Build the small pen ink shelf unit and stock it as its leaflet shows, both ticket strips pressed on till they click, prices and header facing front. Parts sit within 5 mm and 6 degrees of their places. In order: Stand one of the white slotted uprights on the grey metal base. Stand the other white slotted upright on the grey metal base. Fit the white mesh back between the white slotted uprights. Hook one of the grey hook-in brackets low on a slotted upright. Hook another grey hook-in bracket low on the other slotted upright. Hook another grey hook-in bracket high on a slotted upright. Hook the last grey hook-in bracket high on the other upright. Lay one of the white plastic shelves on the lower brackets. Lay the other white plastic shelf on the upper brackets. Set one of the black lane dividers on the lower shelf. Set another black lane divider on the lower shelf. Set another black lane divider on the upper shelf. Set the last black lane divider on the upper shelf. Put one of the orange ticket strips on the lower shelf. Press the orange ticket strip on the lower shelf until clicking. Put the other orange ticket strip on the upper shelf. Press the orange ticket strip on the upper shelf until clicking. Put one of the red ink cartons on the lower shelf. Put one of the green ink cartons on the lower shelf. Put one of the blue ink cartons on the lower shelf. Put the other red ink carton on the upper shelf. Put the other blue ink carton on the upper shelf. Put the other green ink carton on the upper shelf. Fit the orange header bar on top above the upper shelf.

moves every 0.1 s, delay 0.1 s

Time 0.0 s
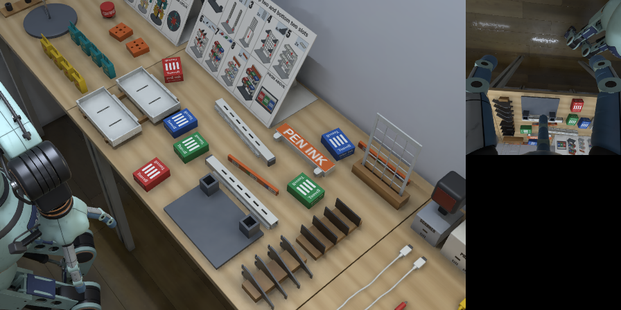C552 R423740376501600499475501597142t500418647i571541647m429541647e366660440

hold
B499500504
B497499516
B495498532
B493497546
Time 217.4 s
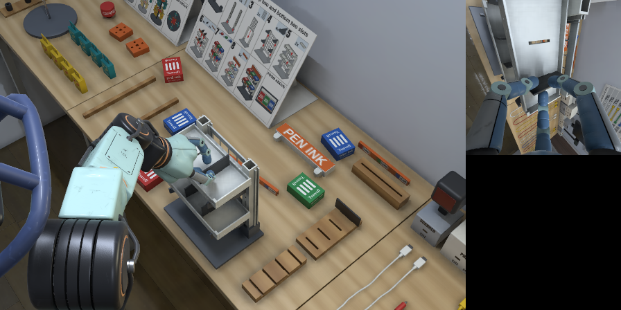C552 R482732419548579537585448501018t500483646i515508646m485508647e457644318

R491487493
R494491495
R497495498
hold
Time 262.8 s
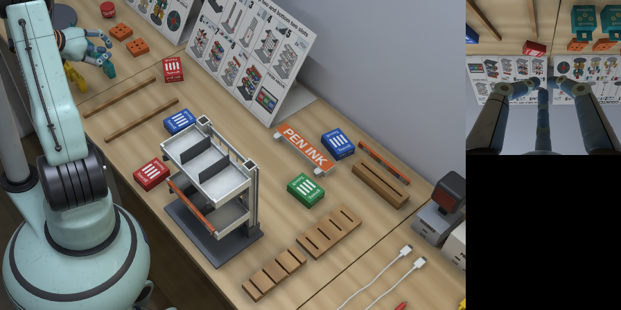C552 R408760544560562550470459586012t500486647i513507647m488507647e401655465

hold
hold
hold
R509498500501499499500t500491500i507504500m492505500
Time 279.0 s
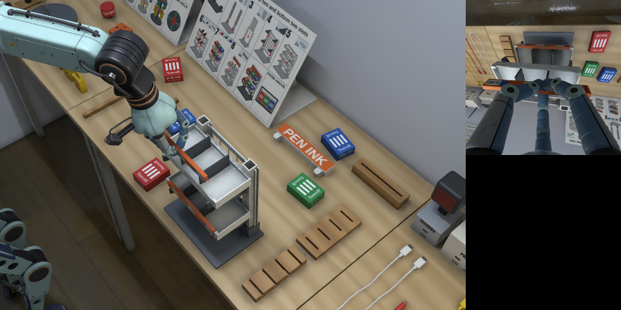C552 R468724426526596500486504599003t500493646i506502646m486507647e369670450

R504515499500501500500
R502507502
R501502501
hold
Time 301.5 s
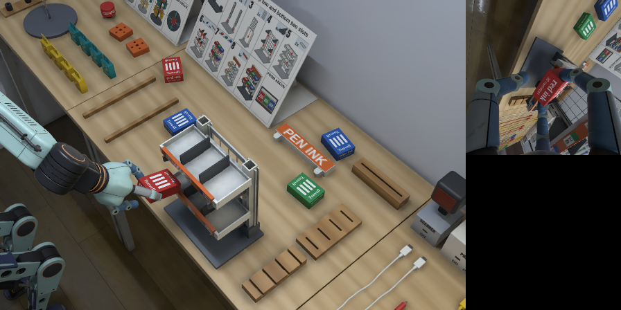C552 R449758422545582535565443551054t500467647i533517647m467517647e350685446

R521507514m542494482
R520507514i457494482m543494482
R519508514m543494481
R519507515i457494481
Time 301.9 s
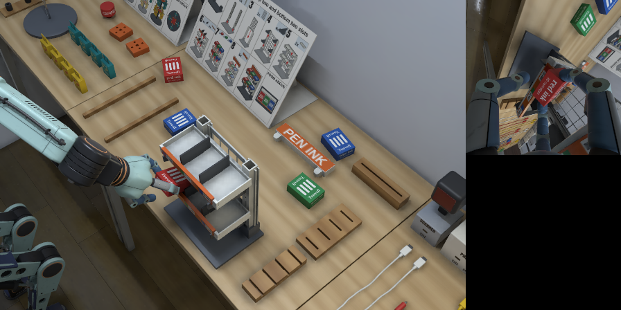C552 R458761429545583535565444551054t500467647i533517647m468517647e355689447

R518505515t500495500i460497483m540496483
R515503512m540497483
R511502509m540497482
R507502505t500487500i469503487m531504487
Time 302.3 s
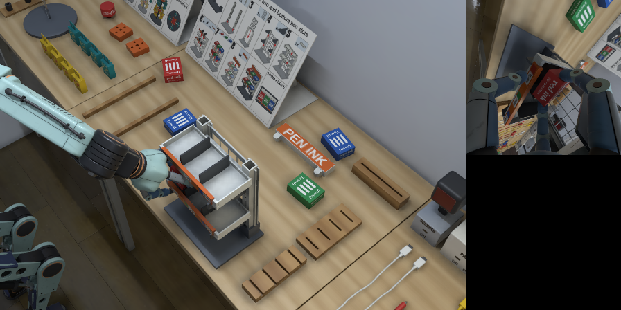C552 R465763435545582535564443551058t500463647i533518647m467517647e360693448

Ri471504488m529505488
Ri472506489m528505489
Ri474505490m526503490
Ri476504492m525502492
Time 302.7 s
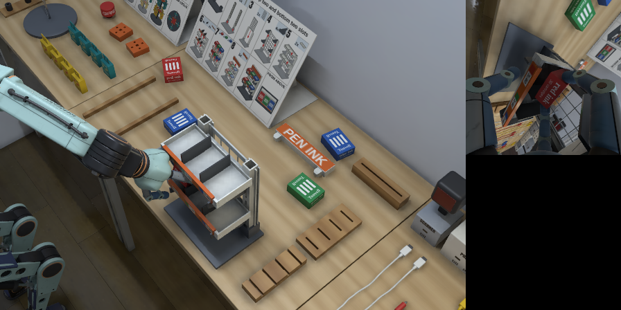C552 R466764435545582535564443551069t500452647i533522645m467523645e361694448

Ri477503493m524502493
Ri478503494m522502494
Ri480504495m521503495
Ri481504496m520503495
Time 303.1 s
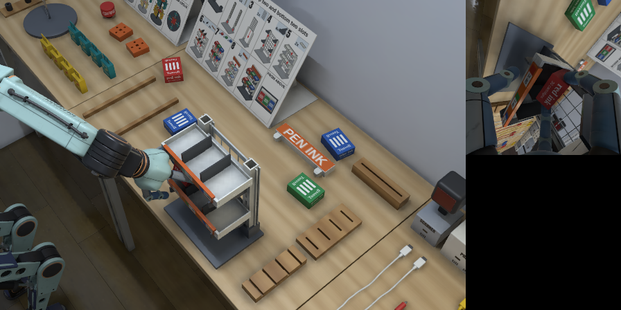C552 R466764435545582535564443551072t500451647i533524644m467525645e361694448

Ri482504497m518503496
Ri483504498m516501497
Ri484504498m514500498
Ri485504498m512500499
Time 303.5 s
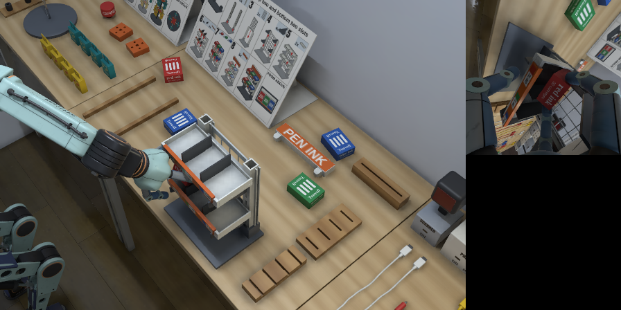C552 R466763435545582535564443551074t500451647i534528645m467527645e361694448

Ri488500499m511500499
Ri489499499m510499499
Ri491499500m509499500
Ri492499499m507499500
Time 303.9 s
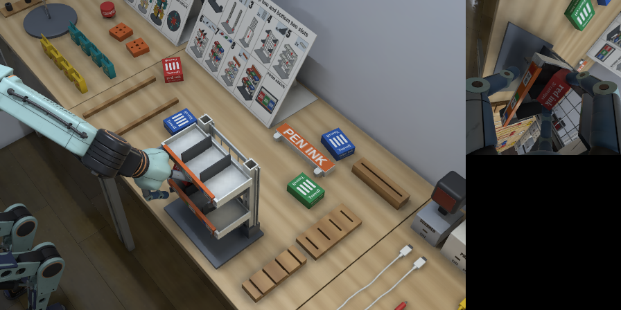C552 R466763435545582535564443551075t500451647i534528646m466527646e361694448

Ri494499500m506499500
Ri495499500m505499500
Ri497499500m505501500
Ri497501499m503501500
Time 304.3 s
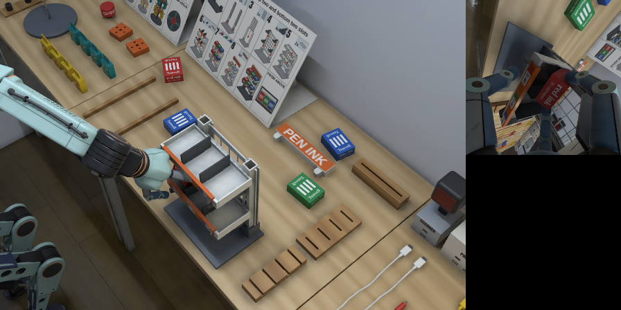C552 R466763435545582535564443551074t500451647i534526647m465526646e361694448

Ri498501499m502501500
Ri500501500m501501500
Ri501501500m500501500
Ri502501500m499501500
Ri502501500m498500500
Ri503500500m497500500
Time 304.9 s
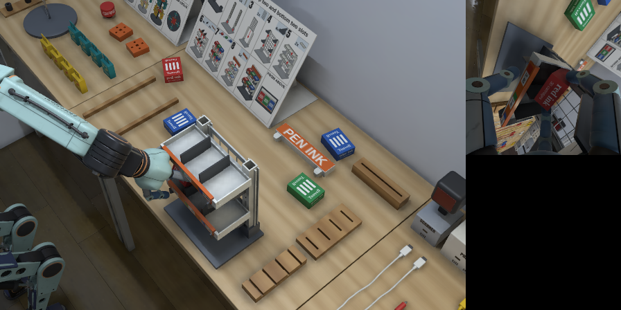C552 R467764435545582535564443551076t500451647i536527646m464527647e361694448

Ri505498500m496500500
Ri505497500m495499500
Rm495499500
Rm496498500
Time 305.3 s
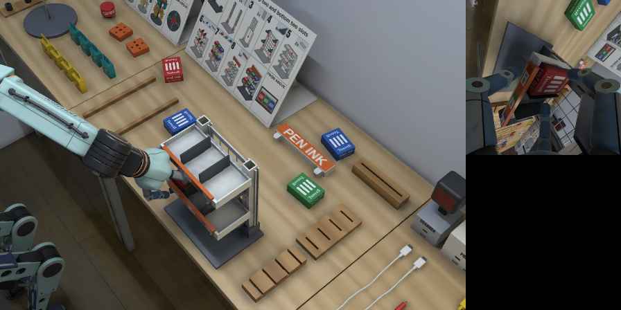C552 R467764435545582535564443551080t500451647i540525646m461527647e361694448

hold
Rm499499500
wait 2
R496498497
R490496493
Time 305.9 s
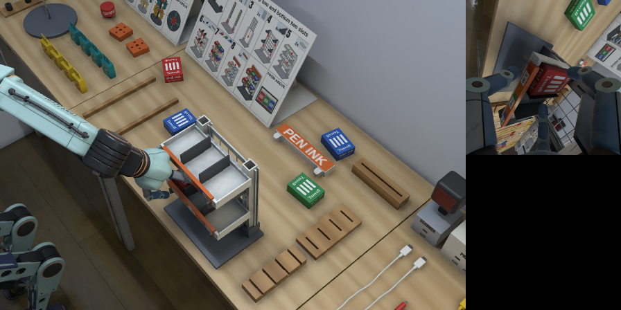C552 R467764435545582535564443551082t500451647i542524646m457524647e361694448

R485494489
R483494486
R485494488
R489496491
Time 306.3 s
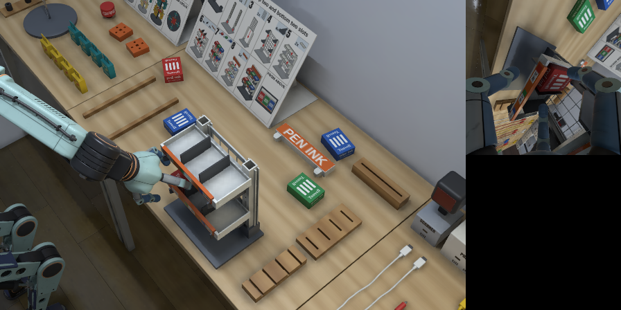C552 R461761431545582535564443551082t500451647i542524646m457524647e357691447

R494498496
hold
R500500500
hold
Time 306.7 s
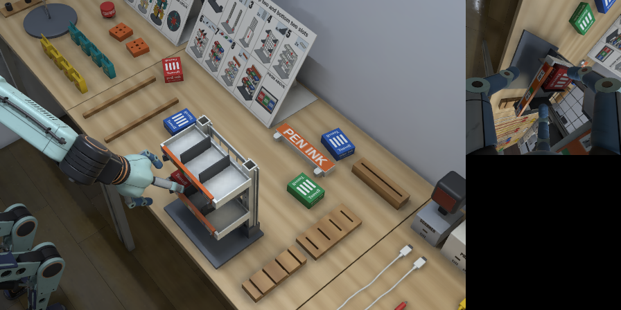C552 R458760428545582535564443551082t500451647i542524646m457524647e355689447

R499500500t500501500i499499500m502499500
R494499502499501502500t500504500i495497500m505498500
R487498505497502505500t500501500i499500500m501499500
R478499511495504508500
R470500518493504510500i502501500
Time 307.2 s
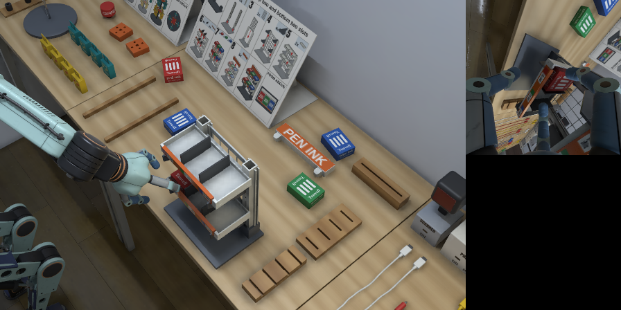C552 R456760429544584533566445551077t500453647i540523646m460523647e353687449

R470505531491503513500
R475513543489502515500
R487522550489499514500
R500528553492497512500
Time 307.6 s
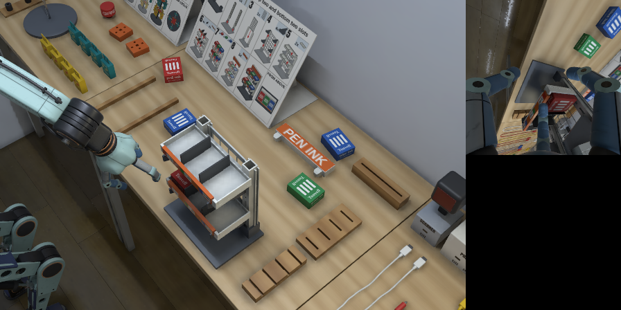C552 R443762439531593521576462552079t500452647i541524646m459523647e346681459

R514528550495498510500
R524525549497499508500
R529520545498500505500
R530517540
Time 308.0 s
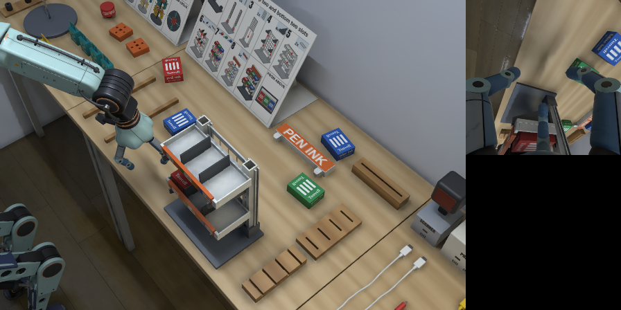C552 R446775464513599510580483558079t500452647i541524646m459523647e355688468

R525517531500501500500
R519519521500501499500
R512518513
R506515507500500499500
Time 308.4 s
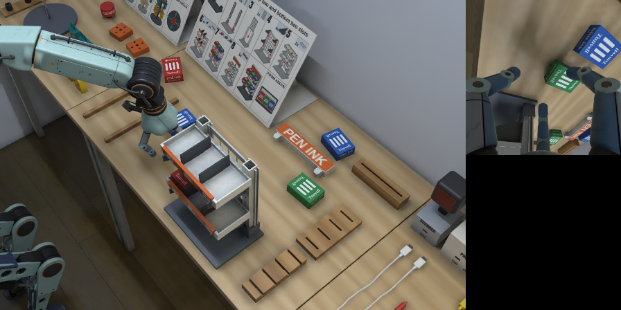C552 R457783478511599508581486557079t500452647i541524646m459523647e366698472

R502508502
R500503500
hold
hold
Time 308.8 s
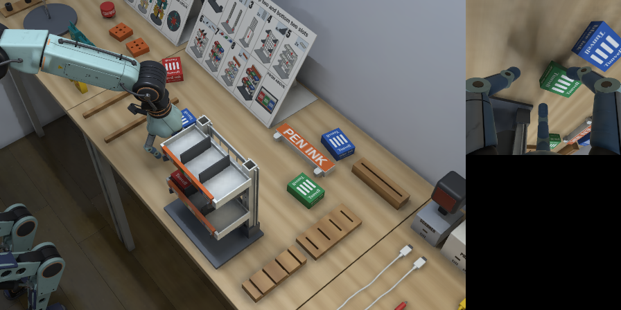C552 R459787480512599508581485557079t500452647i541524646m459523647e368701473

R500506500
R500513500
R501519500
R501521501500499500500
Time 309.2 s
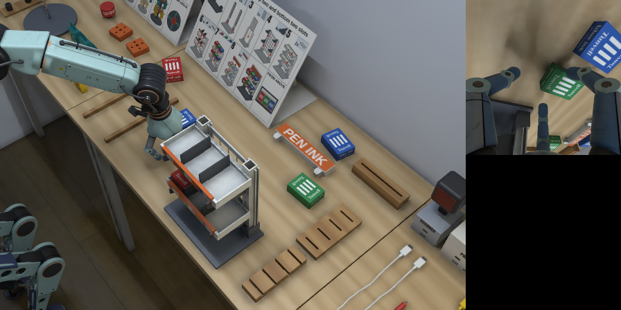C552 R459789480512599508581485557079t500452647i541524646m459523647e368701473

R501518501
R501513501
R501506501
hold
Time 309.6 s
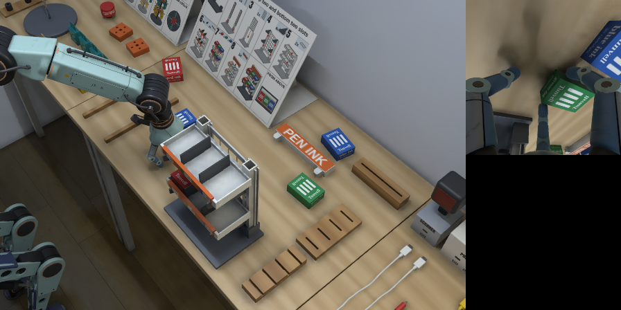C552 R459798480512599508580485558079t500452647i541524646m459523647e371704474

hold
Rt500505500i496498500m505498500
hold
Rt500505500i496498500
Rt500505500i496498500m504498500
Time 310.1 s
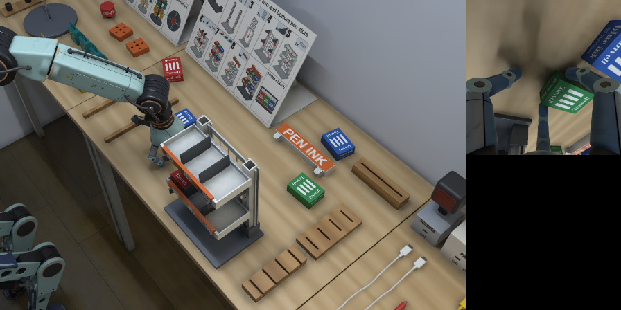C552 R459798481512599508580485558073t500456647i539522646m462522647e371705474

Rt500505500i496498500m504497500
Ri496497500
Rt500502499i497498499m503498499
hold
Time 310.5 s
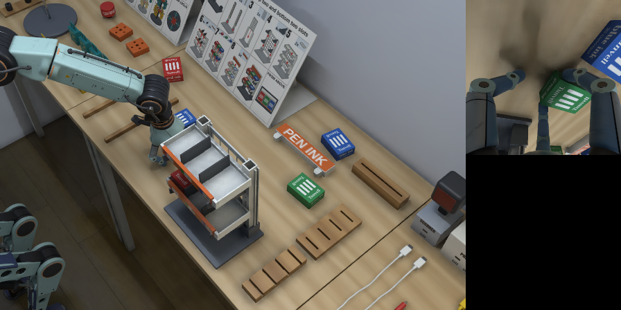C552 R459798481512599508580485558064t500461647i536520646m465520647e371705474

R500499500502500498500i498499500
R501497501505500494500i498500500
R502495501507500490500
R502495501509500487500
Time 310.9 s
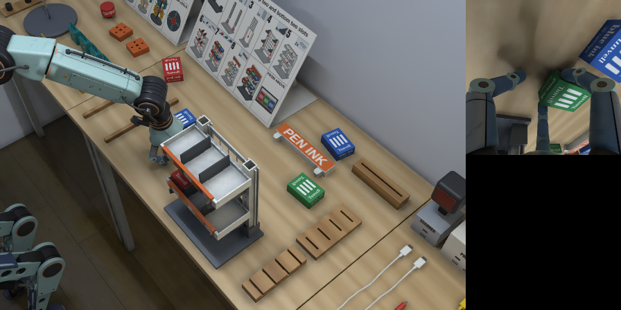C552 R460797481516598512580480557063t500462646i536520646m465519646e369703473

R501496501510500486500
R501497501510500486500
R501498501509500487500
R501500500507500489500m502500500
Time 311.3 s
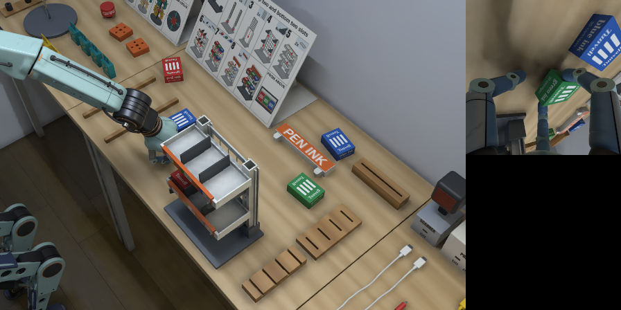C552 R461795482535590526573456552063t500462646i536520646m465519646e364696471

R501500499505501493500
hold
hold
R500500501
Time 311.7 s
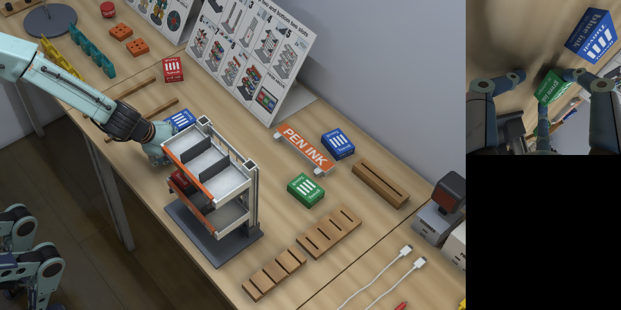C552 R462795482545584532568445548063t500462646i536520646m465519646e362694470

hold
Rt500508498i487494497m513494497
Rt500521493i472485489m528485489
Rt500531487i459478478m540478477
Rt500525488i459480476m541481476
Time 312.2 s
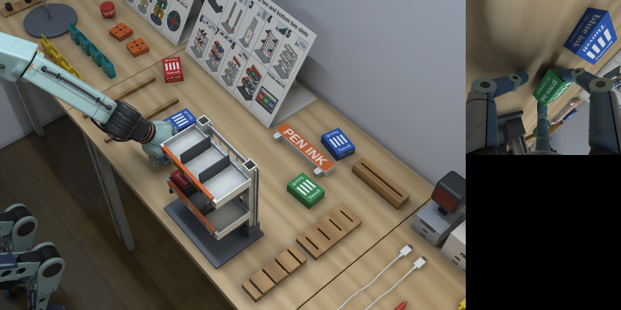C552 R462795482545584532568445548058t500466645i534518646m466517646e362694470

Rt500509496i463488482m537488482
Rt500478511i496508503m503509503
Rt500472512i495510503m504511503
Rt500472510i494511503m505512503
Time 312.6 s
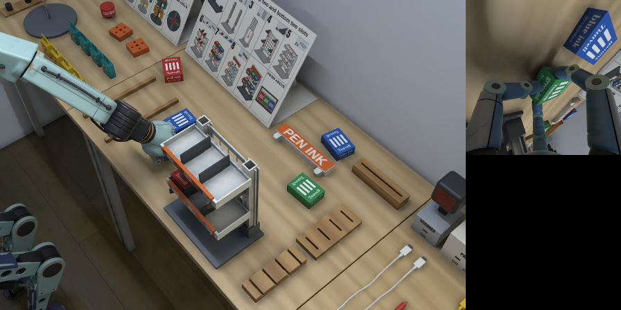C552 R462795482545584532568445548039t500485638i533507645m467506644e362694470

Rt500493502i491507500m507508501
Rt500504499i490504499m509506500
Rt500506499i489502499m511504499
Ri489500498m512501498
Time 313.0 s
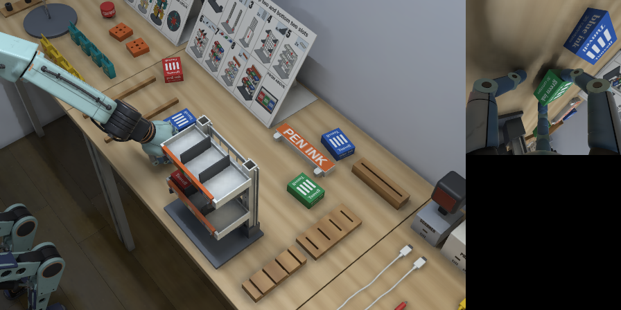C552 R462795482545584532568445548060t500464647i534519648m465520649e362694470

Ri487499497m513499497
Ri486498497m514497497
Ri485497496m515496496
Ri484496496m516495496
